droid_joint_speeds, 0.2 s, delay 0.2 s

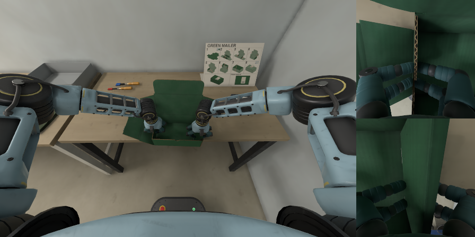R joints 96 25 -126 95 -89 55 -21, 463 -111 18, 3 0 -100, -2 -100 0, 27, tips 18 -21 109, 19 21 109, -19 22 108, -19 -21 108. L joints 98 29 -126 99 -100 53 -16, 491 122 35, 18 0 -98, -1 -100 0, 0, tips 19 6 108, 19 -7 107, -19 -10 117, -19 3 114. Torso joints 710. Base. Head 0 52. Camera 129 0 603, 61 0 -79, 0 -100 0

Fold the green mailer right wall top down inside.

[-0.02, 0.00, -0.01, -0.02, -0.01, -0.01, -0.01, 0.75, 0.000, 0.000, 0.000, 0.000, 0.000, 0.000, 0.000, 0.000, 0.000, 0.000, 0.000, 0.000, 0.00, 0.00, 0.00, 0.00, 0.00, 0.00, 0.00, 1.00, 0.000, 0.000, 0.000, 0.000, 0.000, 0.000, 0.000, 0.000, 0.000, 0.000, 0.000, 0.000, 0.000, 0.000, 0.000, 0.00, 0.00, 0.00]
